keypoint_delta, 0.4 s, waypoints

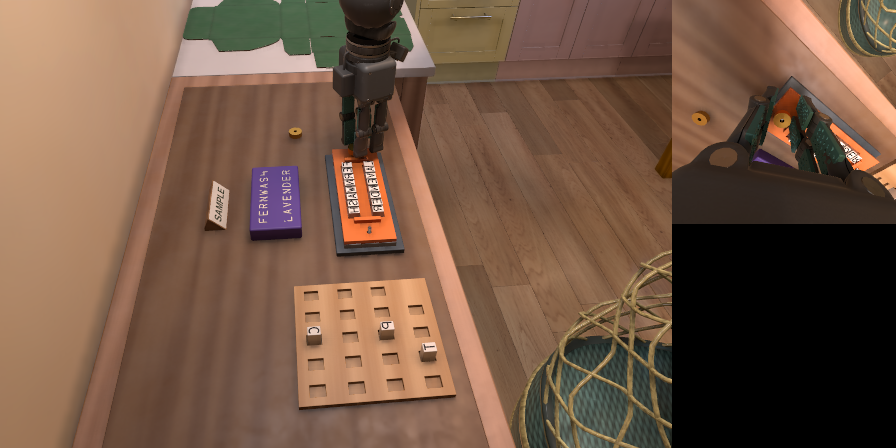R 48 495 708, -1 100 0, 46 0 -89, 28. Camera 555, 1 70 71, 100 -1 0

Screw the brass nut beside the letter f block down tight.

R491500506476501469524501530
